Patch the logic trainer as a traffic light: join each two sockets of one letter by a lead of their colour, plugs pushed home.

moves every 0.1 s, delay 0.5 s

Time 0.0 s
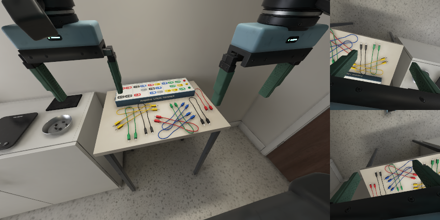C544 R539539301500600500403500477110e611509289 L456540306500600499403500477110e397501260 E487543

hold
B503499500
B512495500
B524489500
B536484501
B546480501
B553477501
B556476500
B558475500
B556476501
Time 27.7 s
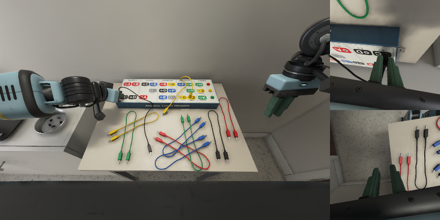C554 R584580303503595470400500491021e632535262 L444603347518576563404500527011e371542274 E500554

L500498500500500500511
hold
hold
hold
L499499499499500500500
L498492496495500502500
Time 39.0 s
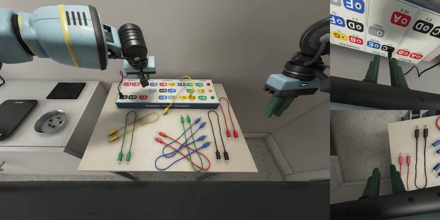C554 R584580303503595470400500491021e632535261 L474588360499590544400500498022e411521297 E500554

L522505480489514504500
L521508479489515504500
L520512479490515505500
L517516481490514506500
L512521483490514506500
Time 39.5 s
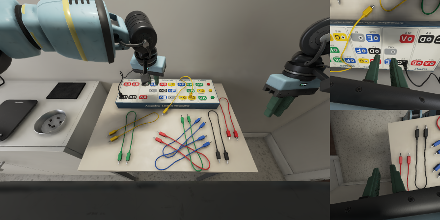C554 R585579303503595470400500491021e632535261 L486586348506597522404500526022e416520299 E500554

L506525487491514506500
L500526491492512506500
L498523495494509505500
L498514498497505503500
hold
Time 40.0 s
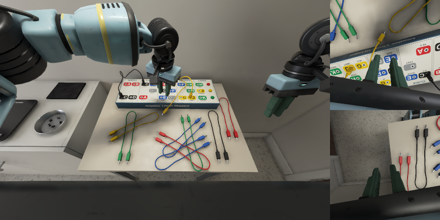C554 R584580303503595470400500491021e632535261 L497591337500600501414500552022e429525301 E500554

hold
hold
L499506499502503498500
L498513498503505496500
L497516498504505496500
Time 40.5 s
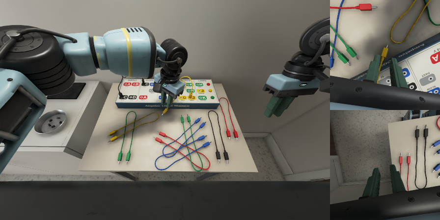C554 R584580303503595470400500491021e632535261 L498602332490599489426500567022e437533303 E500554

L498516498503505497500
L499514498
L499512499501501499500
L500507500
L500503500500500500500
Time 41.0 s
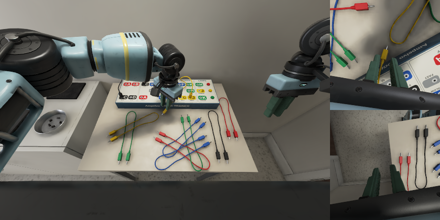C554 R584580303503595470400500491021e632535261 L497606332493600493429500571022e434534303 E500554

hold
L500500500500500500478
hold
hold
hold
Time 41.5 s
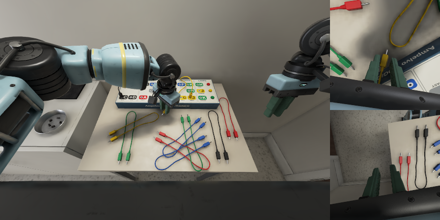C554 R585580303503595470400500491021e632535261 L497612331496600496432500573022e431537303 E500554

hold
hold
L502487500502500498500e496489499
L505473501505500495500e490481498
L512462502508499491500e488477497
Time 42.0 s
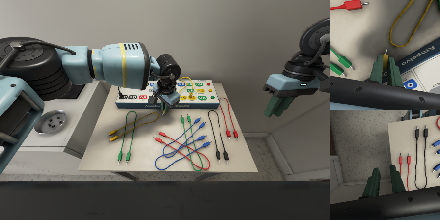C554 R585580303503595470400500491021e632535261 L497612331495600496432500573011e432537303 E500554

L520457503510499489500
L531456504511500488500
L539463505510500488500
L544467508511499488500
L546472512511499488500
L546479520511499488500
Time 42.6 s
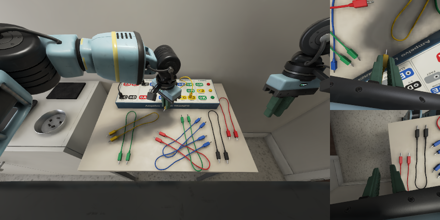C554 R584580303503595470400500491021e632535261 L499602332503600503432500573011e428530302 E500554

L543487529512499488500
L536500538512499488500e520512501
L528513542512500488500e518519502
L520527537511500488500
L513537527511499489500
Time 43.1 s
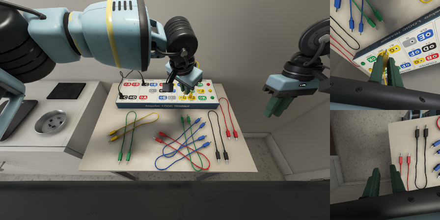C554 R584580303503595470400500491021e632535261 L520583336524594523431500572011e434523301 E500554

L506537515509499492500
L502531505505500495500
L500517500502500497500
L499506500501500499500
hold
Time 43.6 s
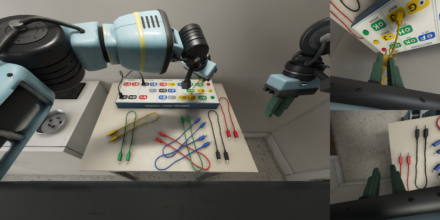C554 R584579303503595470400500491021e632535261 L538584354543580541430500572011e444530302 E500554

hold
L500502500
L500506500
L500510500
L500510500
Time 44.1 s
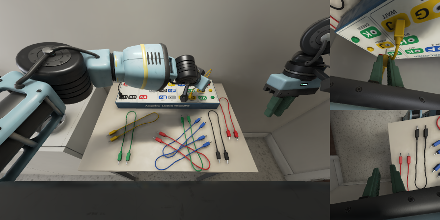C554 R585579303503595470400500491021e632535261 L540597358550572549430500571011e444539303 E500554

L500509500
hold
hold
hold
L500509501
